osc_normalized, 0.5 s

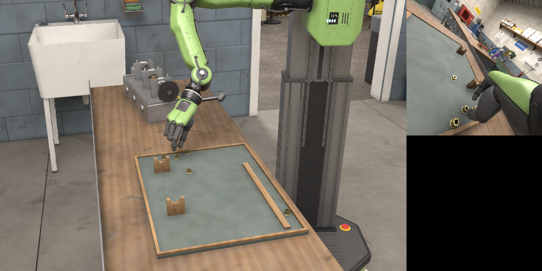R 407 -518 911, 10 -21 -97, 89 -41 18, 13, tips 15 28 124, 15 66 125, 7 44 75, -10 40 66. Base. Camera 1707 -411 1562, -90 -2 -43, -2 100 -1

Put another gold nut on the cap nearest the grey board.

[0.005, -0.009, -0.115, 0.211, 0.069, 0.105, 0.74, 0.000, 0.000, 0.000, 0.000, 0.000, 0.000, 0.000, 0.000, 0.000, 0.000, 0.000, 0.000, 0.000, 0.000, 0.000]
